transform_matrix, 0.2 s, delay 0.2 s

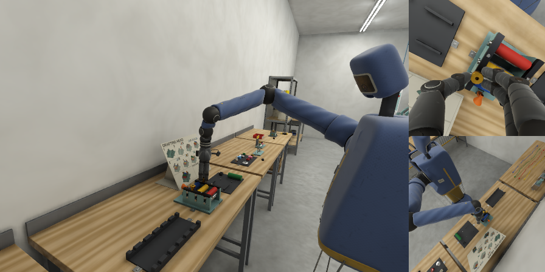R 763 28 980, -1 0 -100, -57 82 0, 21, tips 0 -24 176, 15 19 178, -15 20 178. Base. Camera 124 909 1455, 58 -79 -21, -80 -60 5
matrix: -0.823 -0.568 -0.005 0.763 -0.568 0.823 -0.004 0.028 0.007 0.000 -1.000 0.980; gripper: 0.021; thumb: 0.000 -0.024 0.176; index: 0.015 0.019 0.178; middle: -0.015 0.020 0.178
base: 0.000 0.000 0.000

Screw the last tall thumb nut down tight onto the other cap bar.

matrix: -0.697 -0.718 -0.005 0.764 -0.718 0.697 -0.003 0.028 0.006 0.002 -1.000 0.979; gripper: 0.032; thumb: 0.000 -0.028 0.176; index: 0.015 0.026 0.178; middle: -0.015 0.027 0.178
